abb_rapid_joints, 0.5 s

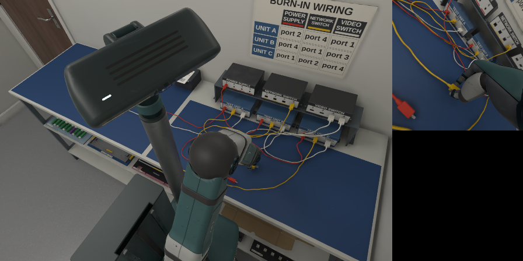R joints -88 25 124 -1 -9, 65 481 898, 9 -10 -99, -10 99 -11, 2, tips 15 35 124, 15 60 127, 7 44 64. Torso joints 632. Base. Camera 200 -42 1819, -38 50 -78, 86 50 -10
MoveAbsJ [-88.3,25.5,124.4,-1.1,-9.3], vmax, fine, tool0;
g_MoveTo 2.2;
Set_thumb [15.2,34.9,124.0];
Set_index [15.4,60.0,126.5];
Set_middle [6.6,44.1,63.5];
Set_torso [632.0];
Set_base [0.0,0.0,0.0];

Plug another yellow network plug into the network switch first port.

MoveAbsJ [-93.1,33.7,104.5,29.5,-54.3], vmax, fine, tool0;
g_MoveTo 0.0;
Set_thumb [16.9,50.6,118.6];
Set_index [19.0,41.3,119.7];
Set_middle [6.5,44.1,63.3];
Set_base [0.2,0.0,0.0];
